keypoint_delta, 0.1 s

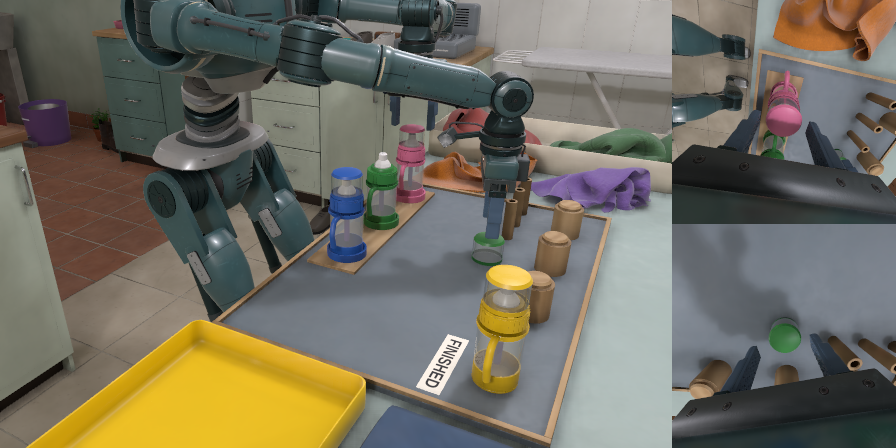R 254 409 860, -1 100 0, 18 0 98, 70. L 151 313 1118, 0 100 -1, 86 -1 -50, 64. Base. Camera 1291, 0 43 90, 100 0 0

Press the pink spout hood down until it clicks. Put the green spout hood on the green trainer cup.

R501513501 L501494500465501519531500481 B500500500
